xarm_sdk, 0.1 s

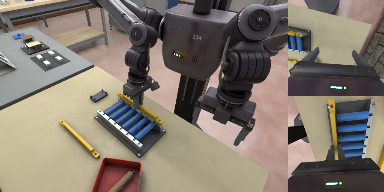R 415 -60 84, 0 1 -100, 99 -12 0, 11. L 451 242 185, 0 0 -100, 0 100 0, 110. Base. Camera 808 245 570, -61 -43 -66, -58 81 1
right.set_servo_cartesian([415.4, -60.4, 84.1, -179.9, -0.3, 83.1])
right.set_gripper_position(85)
left.set_servo_cartesian([451.3, 242.0, 185.0, -179.9, -0.1, 180.0])
left.set_gripper_position(850)
base.move(0.0, 0.0, 0.0)

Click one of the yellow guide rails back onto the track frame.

right.set_servo_cartesian([415.7, -60.3, 81.6, -180.0, -0.4, 83.1])
right.set_gripper_position(0)
left.set_servo_cartesian([451.1, 242.0, 185.0, -180.0, -0.1, 180.0])
